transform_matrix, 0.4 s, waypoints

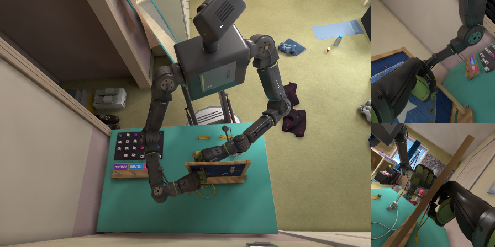R 446 -199 195, -3 73 -68, 1 68 73, 0, tips 18 37 106, 19 55 107, 7 44 69, -10 40 61, -21 40 54. L 378 -210 191, 13 -71 -69, 6 70 -71, 0, tips 18 -37 106, 19 -53 108, 6 -44 63, -10 -41 57, -22 -42 51. Base. Camera 636 -207 1206, -42 0 -91, 30 94 -14
right matrix: -1.000 0.011 -0.027 0.446 -0.012 0.684 0.730 -0.199 0.027 0.730 -0.683 0.195; gripper: 0.000; thumb: 0.018 0.037 0.106; index: 0.019 0.055 0.107; middle: 0.007 0.044 0.069; ring: -0.010 0.040 0.061; little: -0.021 0.040 0.054
left matrix: -0.990 0.059 0.128 0.378 -0.051 0.697 -0.715 -0.210 -0.132 -0.714 -0.687 0.191; gripper: 0.000; thumb: 0.018 -0.037 0.106; index: 0.019 -0.053 0.108; middle: 0.006 -0.044 0.063; ring: -0.010 -0.041 0.057; little: -0.022 -0.042 0.051
base: 0.000 0.000 0.000

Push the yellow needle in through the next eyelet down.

right matrix: -1.000 0.014 -0.027 0.446 -0.010 0.684 0.730 -0.199 0.028 0.729 -0.683 0.195; gripper: 0.006; thumb: 0.018 0.032 0.107; index: 0.018 0.062 0.108; middle: 0.006 0.044 0.075; ring: -0.010 0.041 0.066; little: -0.021 0.039 0.058
left matrix: -0.990 0.059 0.128 0.377 -0.051 0.697 -0.715 -0.210 -0.132 -0.714 -0.687 0.191; thumb: 0.019 -0.047 0.101; index: 0.021 -0.044 0.102; middle: 0.006 -0.045 0.063; ring: -0.009 -0.041 0.057; little: -0.021 -0.042 0.051
